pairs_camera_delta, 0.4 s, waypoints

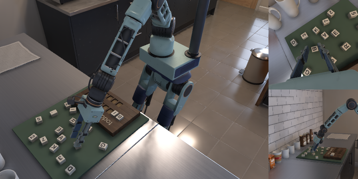R -234 196 905, -45 81 37, -47 -57 67, 40. Base. Camera 806, 1 -76 -65

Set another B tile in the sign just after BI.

position x=+0 y=+16 z=+16 rotation rx=+0.5 ry=-0.4 rz=+0.4 | base forward=+0 left=+0 turn_left=+0.0
